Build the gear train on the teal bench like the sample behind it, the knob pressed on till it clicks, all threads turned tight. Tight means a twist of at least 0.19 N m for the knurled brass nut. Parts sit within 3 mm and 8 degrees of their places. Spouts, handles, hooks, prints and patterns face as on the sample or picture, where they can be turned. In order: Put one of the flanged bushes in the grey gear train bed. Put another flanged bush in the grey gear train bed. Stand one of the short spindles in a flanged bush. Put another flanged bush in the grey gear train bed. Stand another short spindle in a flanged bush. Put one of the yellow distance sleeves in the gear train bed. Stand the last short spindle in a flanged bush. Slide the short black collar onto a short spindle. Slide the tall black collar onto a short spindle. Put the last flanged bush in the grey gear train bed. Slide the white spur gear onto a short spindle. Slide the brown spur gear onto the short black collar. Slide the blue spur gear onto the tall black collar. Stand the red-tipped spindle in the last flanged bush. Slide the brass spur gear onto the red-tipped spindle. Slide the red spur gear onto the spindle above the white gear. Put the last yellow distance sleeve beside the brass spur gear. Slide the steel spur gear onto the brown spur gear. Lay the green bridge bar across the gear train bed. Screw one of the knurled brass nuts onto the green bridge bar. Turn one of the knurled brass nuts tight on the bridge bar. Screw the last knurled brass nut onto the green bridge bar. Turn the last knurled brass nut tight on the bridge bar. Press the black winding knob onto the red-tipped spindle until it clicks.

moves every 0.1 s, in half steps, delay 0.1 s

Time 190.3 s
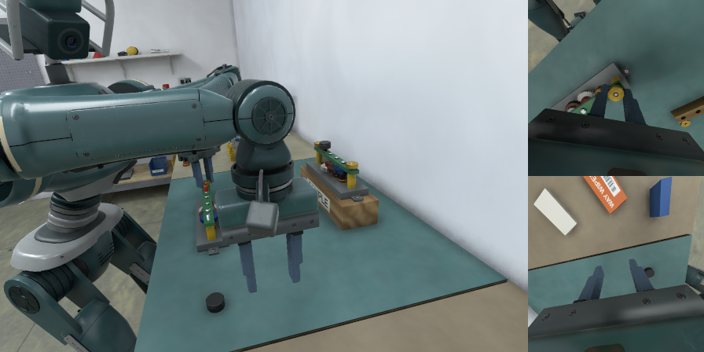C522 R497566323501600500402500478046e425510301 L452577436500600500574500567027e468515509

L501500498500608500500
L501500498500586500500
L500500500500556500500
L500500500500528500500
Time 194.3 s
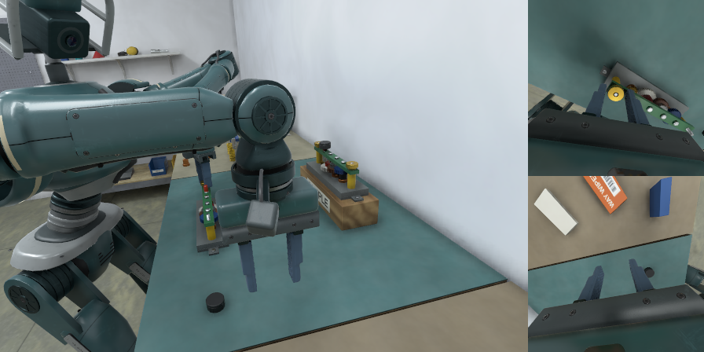C522 R497566323501600500402500478046e425510301 L452577436500600499569499427035e465501507

L500500500500460500500
L500500500500488500500
hold
L500500500500500500488
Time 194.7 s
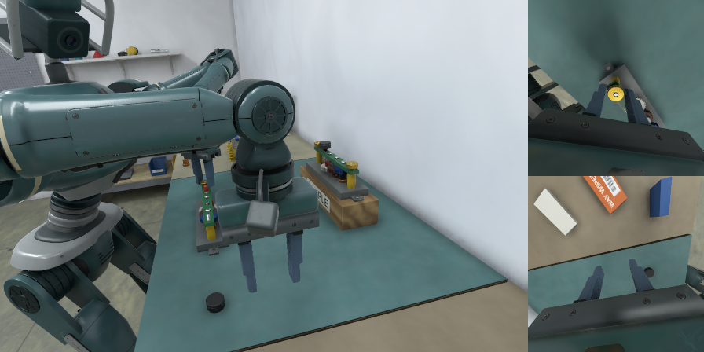C522 R497566323500600500402500478046e425510301 L452577436500600499581499441035e465501507

hold
hold
hold
L500500500500526500500
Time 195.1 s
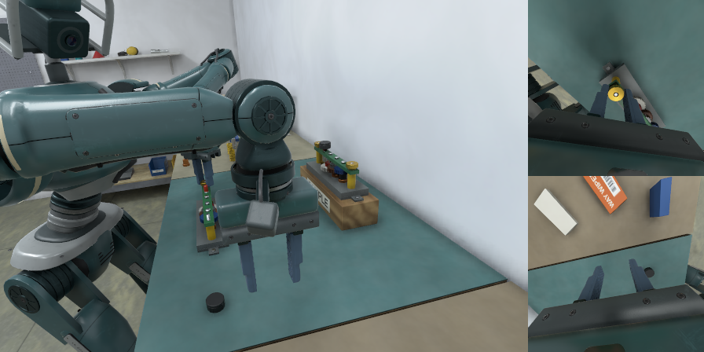C522 R497566323501600500402500478046e425510301 L452577436500600499581499441027e465501507

L500500500500570500496
L500500500500600500500e502510501
L500500500500612500500
L500500500500614500500
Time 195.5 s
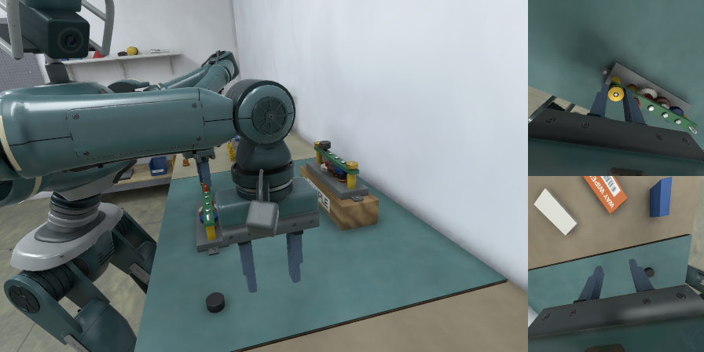C522 R497566323501600500402500479046e425510301 L452577436500600499529499404027e465503508

L500500500501612498500e504510498
L500500500501614498500
L500500500500614500500
L500500500500614500500e502508501
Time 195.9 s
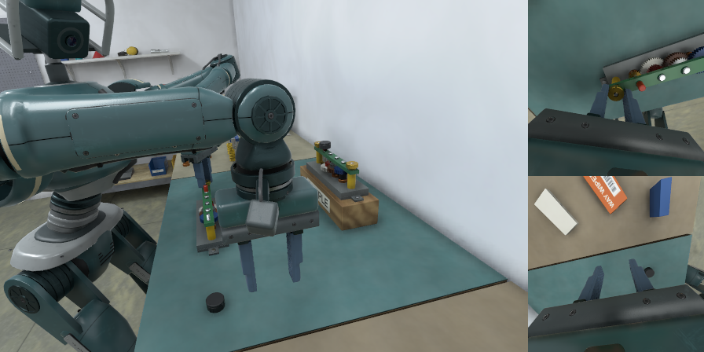C522 R497566323501600500402500478046e425510301 L452578436500600499449500414027e466506508

L500500500500614500500
L500500500500614500500
L500500500500612500500
L500500500500614500500e502508501
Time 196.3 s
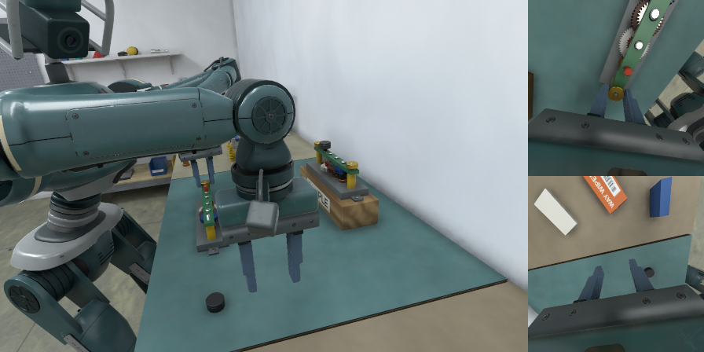C522 R497566323501600500402500478046e425510301 L452578436500600499402500480027e467509509

L500500500500614500500
L500500500500616500500
L500500500500614500500e502506501
L500500500500612500500
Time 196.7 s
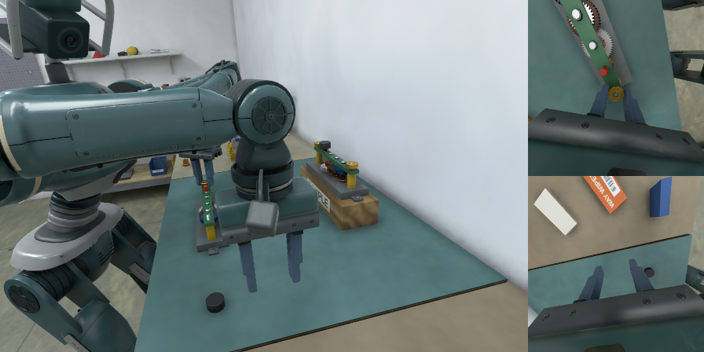C522 R497566323501600500402500478046e425510301 L452578436500600500419500559027e467511509

L500500500500614500500
L500500500500614500500e502508501
L500500500500614500500
L500500500500476500500
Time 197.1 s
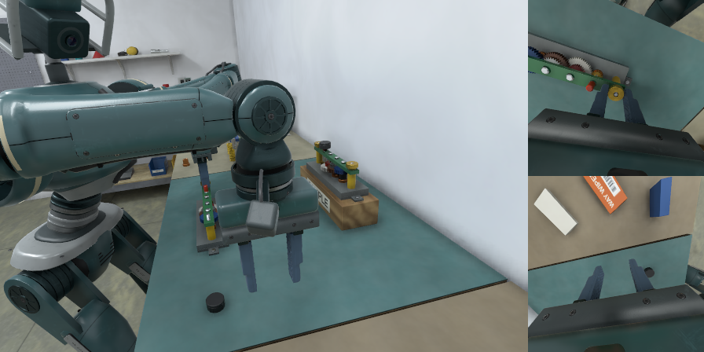C522 R497566323501600500402500478046e425510301 L452578436500600500488500599028e467512509

hold
L500500500500454500500
hold
hold
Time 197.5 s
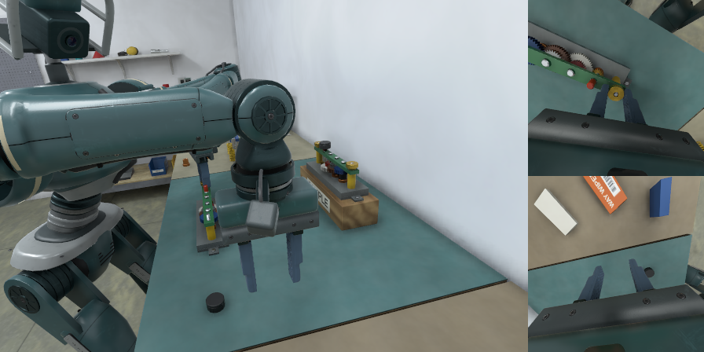C522 R497566323501600500402500479046e425510301 L452578436500600500459500591027e467512509

L500500500500506500490
L500500500500512500500
L500500500500514500500
L500500500500514500500
L500500500500510500500
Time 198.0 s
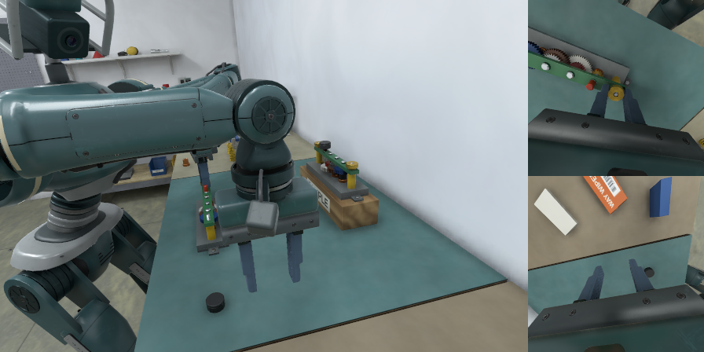C522 R497566323501600500402500478046e425510301 L452578436500600500466500594026e467513509

hold
hold
L500500500500504500500
L500500500500506500500
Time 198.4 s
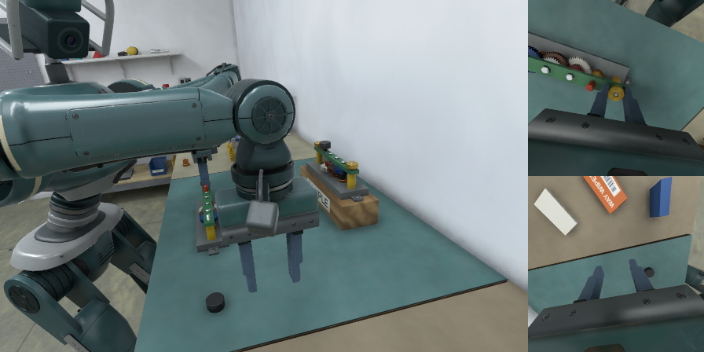C522 R497566323501600500402500478046e425510301 L452578436500600500468500595026e467513509

L500500500500508500500
L500500500500508500500
hold
hold
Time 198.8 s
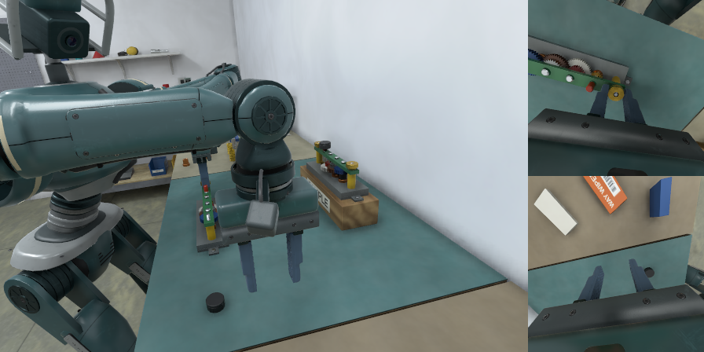C522 R497566323501600500402500478046e425510301 L452578436500600500472500596026e468513509

L500500500500502500510
hold
hold
hold
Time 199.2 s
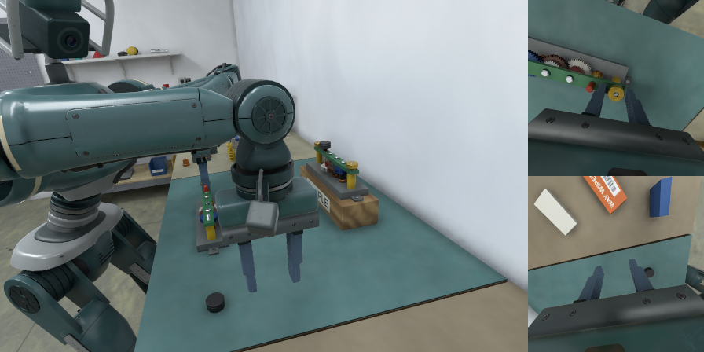C522 R497566323501600500402500478046e425510301 L452578436500600500473500596036e468513509

L500498500500498500500
L502482501500492500500
L505466504500480500500
L520464514500460500500
L537474525500442500506e477484535
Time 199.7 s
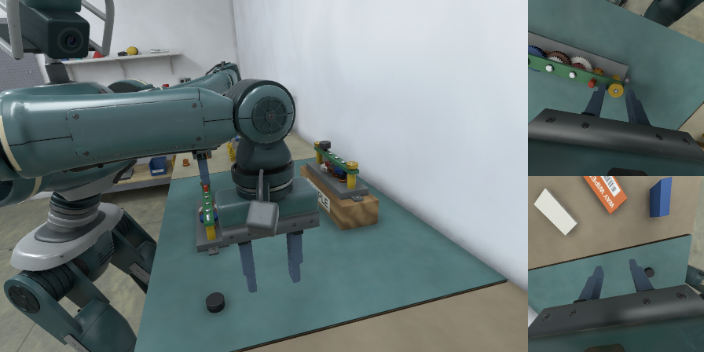C522 R497566323501600500402500478046e425510301 L453573437500600500463500593036e466510511

L549488532500434500500e474492538
L550498533500432500500e477502535
L552504534500432500500e479508532
L551504536501432498500e480506530
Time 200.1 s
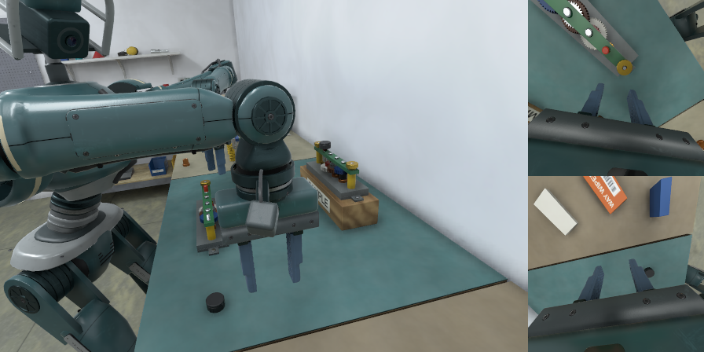C522 R497566323501600500402500478046e425510301 L463571443500600499424500565042e461510519

L551504536501432498500e481506526
L553504536500432500500e482506522
L552504534500432500500
L552504534500432500500
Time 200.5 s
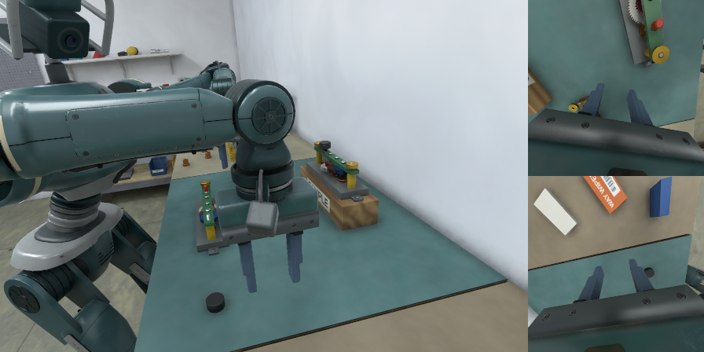C522 R497566323501600500402500478046e425510301 L474572451500600499402500519042e457511524

L550504533501434498500
L552504534501434498500
L552504534500432500500
L552506534500432500500e494500508
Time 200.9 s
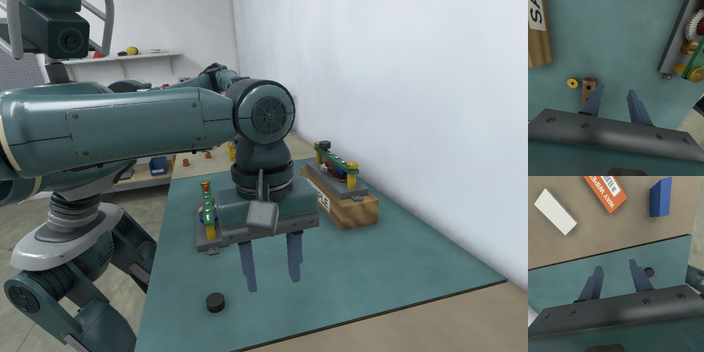C522 R497566323501600500402500479046e425510301 L485572458500600500405500470042e455513527

L552506534500432500500e496494502
L552504534501434498500e497500503
L552504534501432498500e500502500
L550508533501432498500
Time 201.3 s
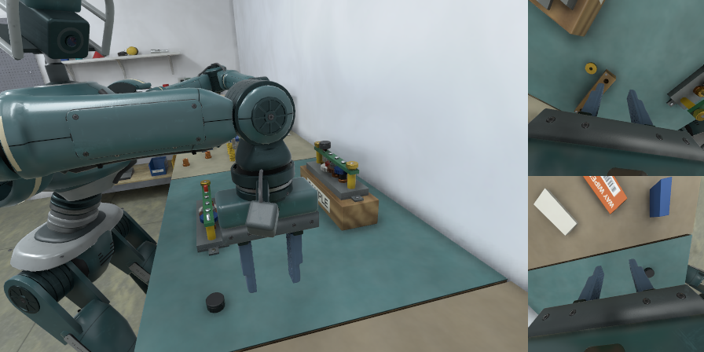C522 R497566323501600500402500478046e425510301 L496574466500600500431500427042e455513527

L543520530500432500500
L537536525500432500500
L526548519500434500500
L515550510501440498500
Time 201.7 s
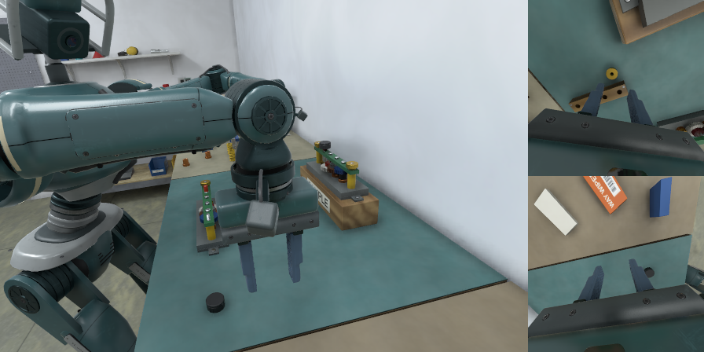C522 R497566323501600500402500478046e425510301 L505579471500600500475500403042e456516527

L506544505501456498500
L502532501500472500500
L500518500500486500500
hold
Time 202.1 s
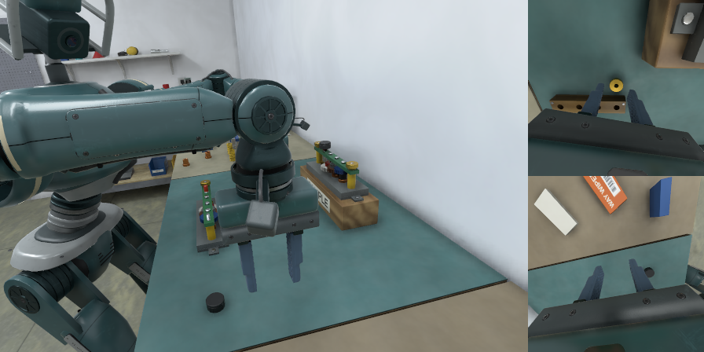C522 R497566323501600499402500478046e425510301 L507588472500600500504500400042e457518526

hold
L500500500500500500500
L500502500
L500514500
L500526500498500499500
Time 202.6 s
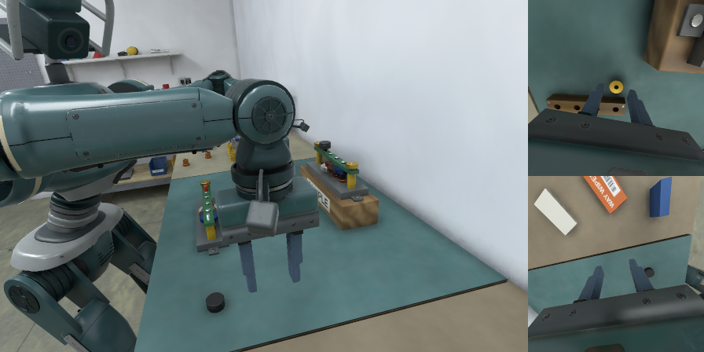C522 R497566323501600500402500478046e425510301 L507588472500600500505500400042e457519526

L500528500
L500522500
L501514498
L500508500
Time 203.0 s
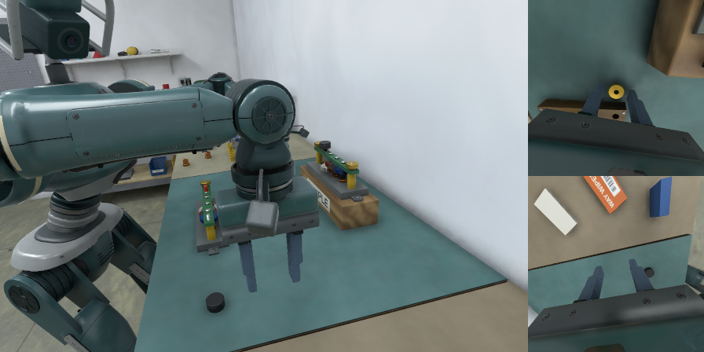C522 R497566323501600500402500478046e425510301 L507594472500600500505500400042e457520526

hold
L500502500
L500502500500500500460
L500500500500500500460
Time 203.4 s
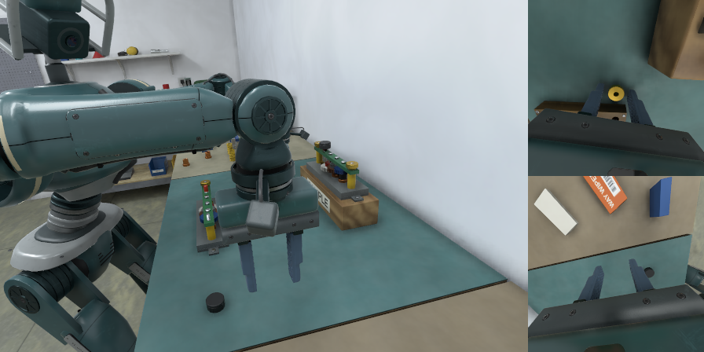C522 R497566323501600500402500478046e425510301 L507594472500600500505500400042e458521526

L500500500500500500460
hold
hold
hold
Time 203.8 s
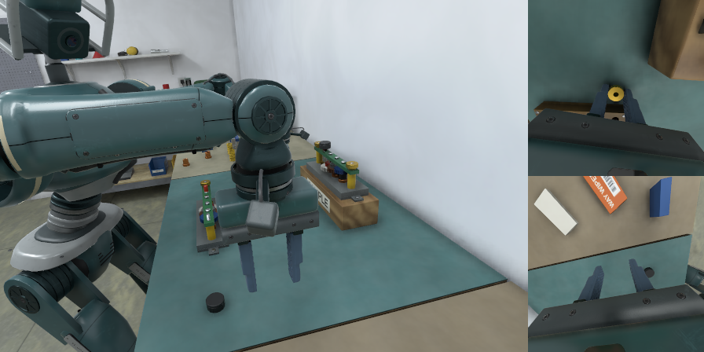C522 R497566323501600500402500478046e425510301 L507594472500600500505500400027e458521526

L498496499
L497478495500496500500e498482499
L493458484500490500500e500476497
L480452455500482500500
L463458429500476500500
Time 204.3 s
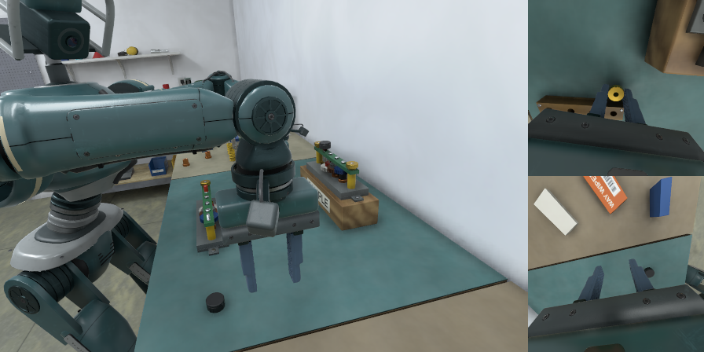C522 R497566323501600500402500478046e425509301 L505589470501600500510500401027e458517525

L452468410502474501500
L452474404500472500500
L450478403500472500500e534476442
L450478403500472500500e533474437
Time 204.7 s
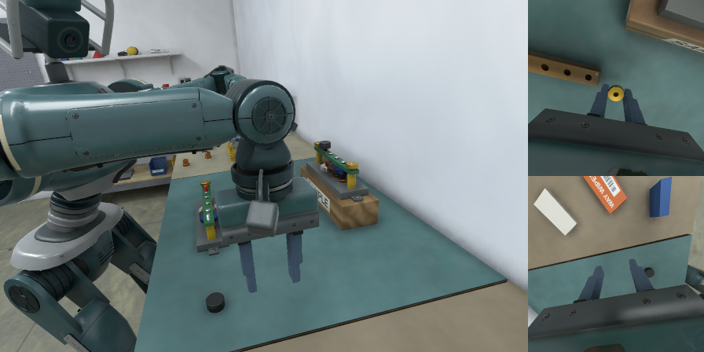C522 R497566323500600499402500479046e425510301 L495582451501600500530500404027e464513515

L450478403499472502500e531476433
L450478403499472502500
L450478403500472500500
L450476400498472499500
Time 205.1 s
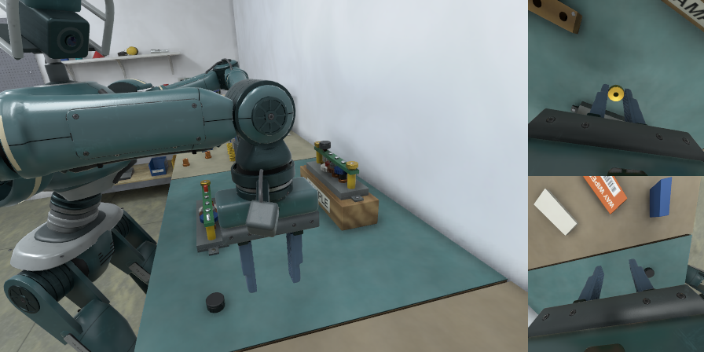C522 R497566323500600499402500478046e425510301 L484577430500600500548500412027e470508499

L451476401498472499500
L452478404499472502500
L450478403499472502500
L452478404499472502500
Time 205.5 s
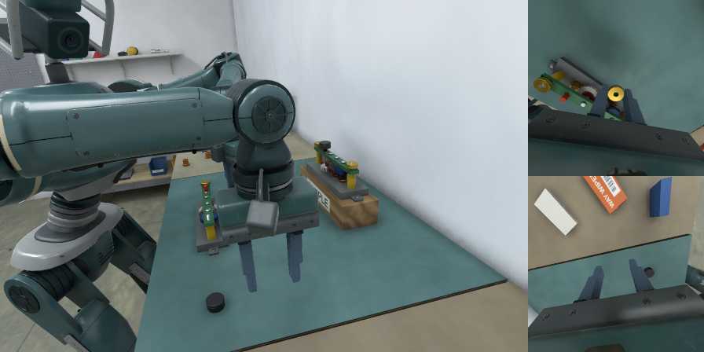C522 R497566323501600499402500478046e425510301 L473573409500600500565500424027e473503480

L455482409498474499500
L461490422498476499500
L472506446500482500500
L486518473500490500500
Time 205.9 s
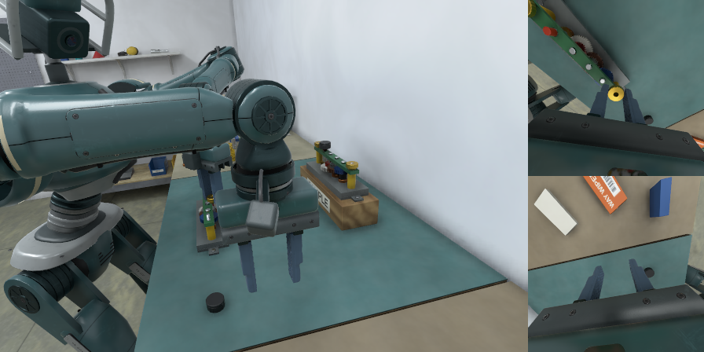C522 R497566323501600499402500478046e425510301 L464570391501600500578499438027e471501463

L495516491
hold
L500500500
hold
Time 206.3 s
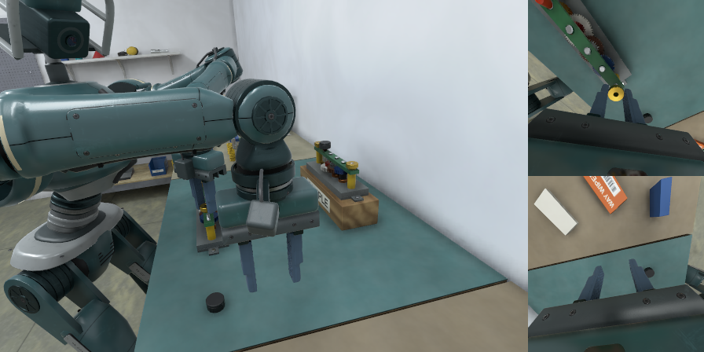C522 R497566323501600500402500478046e425510301 L463572389501600500580499440027e471502462

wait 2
L500502500
L502506501
L502508501
L500510500
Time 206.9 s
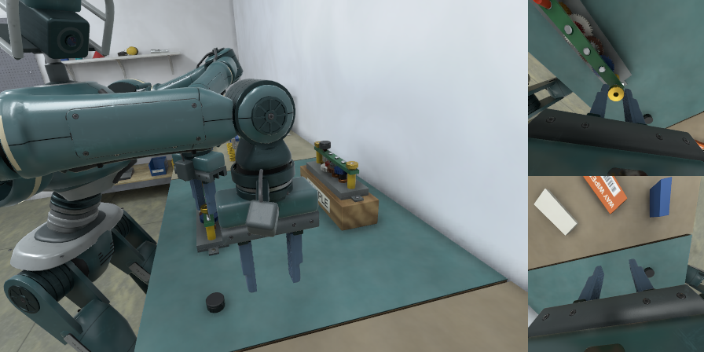C522 R497566323501600500402500478046e425510301 L463573389501600500580499440027e472503462

L500512500
L500512500
L500512500
L500512500
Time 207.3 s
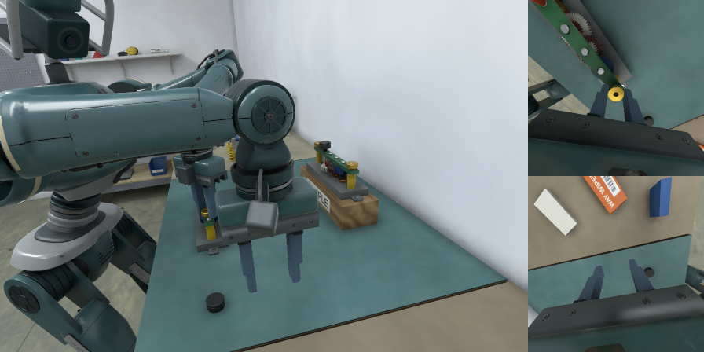C522 R497566323501600500402500479046e425510301 L463576389501600500580499440027e472504461

L500510500
hold
hold
hold
L500502500500508500500
